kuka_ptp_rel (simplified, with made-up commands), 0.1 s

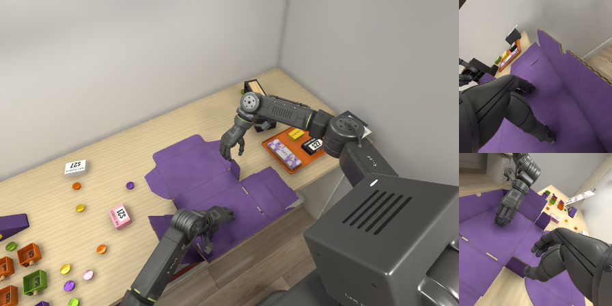R joints 81 30 -84 58 120 -78 -64, 577 -130 120, -17 0 -99, 0 100 0, 29, tips 13 19 104, 17 60 105, 3 60 105, -11 61 102, -23 62 92. L joints 42 37 -62 111 -113 61 158, 419 30 13, 2 -3 -100, -16 99 -3, 81, tips 13 10 103, 18 -89 104, 4 -91 106, -11 -90 103, -23 -87 86. Torso joints 739. Base. Camera 102 182 865, 53 -32 -79, -54 -84 -2

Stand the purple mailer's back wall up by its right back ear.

R: PTP_REL {A1 -0.19, A2 -0.44, A3 -1.61, A4 -0.87, A5 0.99, A6 0.86, A7 -1.03}
L: GRIP(71.6)
